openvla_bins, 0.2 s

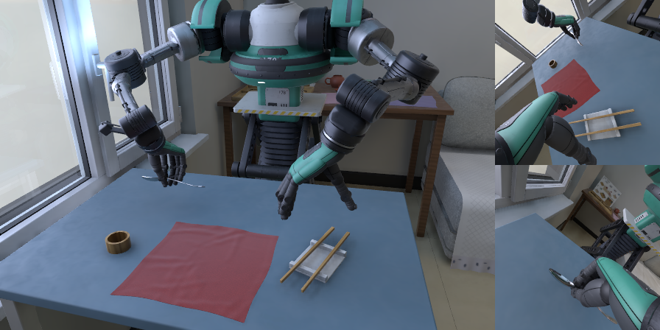R -217 43 968, 3 92 40, 28 -39 88, 0, tips 14 43 124, 21 52 126, 4 50 125, -12 50 121, -28 49 109. L 133 76 682, 24 90 36, 92 -9 -39, 96, tips 15 12 123, 21 -106 124, 4 -106 125, -13 -107 122, -28 -104 102. Base. Camera 478, -3 -92 -39

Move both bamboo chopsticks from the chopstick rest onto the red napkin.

128 128 128 128 128 128 0 128 128 128 128 128 128 128 128 128 128 128 128 128 128 128 135 146 141 135 145 151 255 128 128 128 128 128 128 128 128 128 128 128 128 128 128 128 128 128 128
